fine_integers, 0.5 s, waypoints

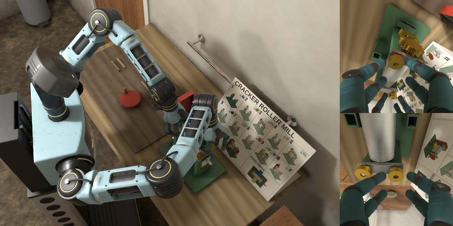R 558 -150 1017, 13 -31 -94, 92 40 0, 34, tips 19 -25 131, 19 25 131, -19 25 131, -19 -25 131. L 460 -36 1016, 24 -23 -94, 69 72 0, 34, tips 18 25 131, 19 -25 131, -19 -25 131, -19 25 131. Base. Camera 244 -688 2119, 15 55 -82, 96 -26 -1
55769,-15033,101720,15507,23774,-2779,3437,1851,-2516,13085,1857,2541,13119,-1857,2503,13075,-1857,-2511,13093,46005,-3578,101623,10445,26148,-1832,3393,1825,2498,13095,1857,-2514,13101,-1857,-2517,13084,-1857,2516,13126,0,0,0

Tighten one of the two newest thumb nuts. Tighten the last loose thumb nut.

55759,-15079,101728,15557,23752,-2767,2475,1851,-2108,13040,1857,1996,13074,-1857,2069,13029,-1857,-2076,13047,45958,-3609,101651,10483,26140,-1821,2441,1824,2087,13050,1857,-1979,13054,-1857,-2081,13037,-1857,1984,13080,-5,4,-2
